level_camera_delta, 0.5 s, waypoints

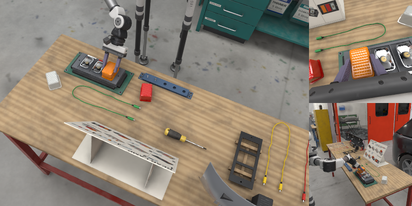R -136 1023 801, -26 76 -60, -92 -1 39, 51. Base. Camera 1106, 7 86 51, 100 -8 0

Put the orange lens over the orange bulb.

R500500500499500501515
